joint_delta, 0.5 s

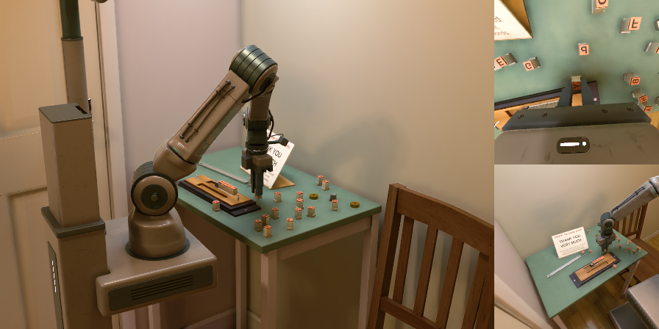R joints 22 38 60 119 -45 50 -115, 449 180 45, 0 -1 -100, 0 -100 1, 15. Torso joints 449. Base. Camera -496 -1549 843, 44 83 -34, 88 -47 0

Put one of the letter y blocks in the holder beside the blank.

R451452499483568518678497 T501 B500500500
